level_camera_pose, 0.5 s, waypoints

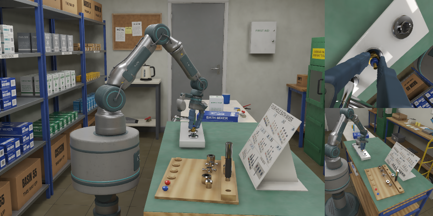R 165 448 1936, -16 98 -7, -89 -18 -41, 23. Base. Camera 528, 0 17 98, 100 0 0
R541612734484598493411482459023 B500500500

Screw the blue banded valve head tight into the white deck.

R541612737485598510415482549000
